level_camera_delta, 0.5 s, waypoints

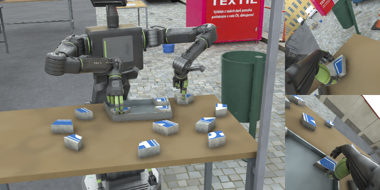R -129 656 1516, 1 99 -12, 5 -12 -99, 52, tips 15 13 124, 24 80 126, 6 80 126, -10 43 57, -22 41 52. L 190 661 1691, 0 100 1, -9 1 -100, 52, tips 15 -13 125, 24 -80 125, 7 -80 125, -9 -41 58, -21 -41 52. Base. Camera 705, -1 36 93, 100 3 0

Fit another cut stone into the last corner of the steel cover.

R487462480501507500509t500496500i500504500m500504500r500499507l501498507 L459442492500499500486t502471494i499516498m499516496r499499499l500500500 B500500500
